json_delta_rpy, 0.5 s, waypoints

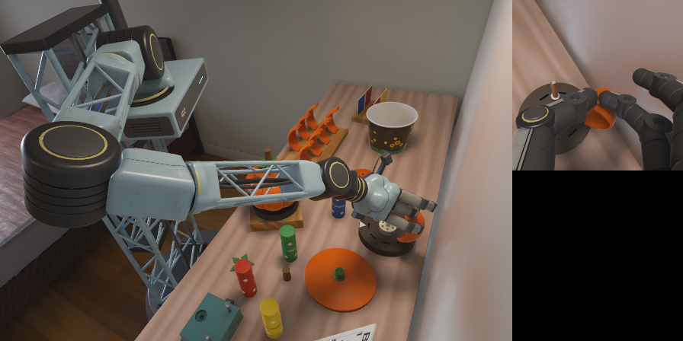R 743 -200 180, 74 29 -61, 50 -84 21, 0, tips 0 -12 175, 30 51 178, 0 11 175, -30 50 178. Base. Camera 510 -794 818, -17 75 -64, 99 10 -14

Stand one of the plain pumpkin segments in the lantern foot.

{"arm": {"position": {"x": -1.7, "y": 8.8, "z": -8.6}, "thumb": {"thumb_x": 0.0, "thumb_y": 7.3, "thumb_z": -3.2}, "index": {"index_x": 0.0, "index_y": 0.7, "index_z": 0.5}, "middle": {"middle_x": 0.0, "middle_y": -12.6, "middle_z": -5.8}, "ring": {"ring_x": 0.0, "ring_y": -0.2, "ring_z": 0.1}}}
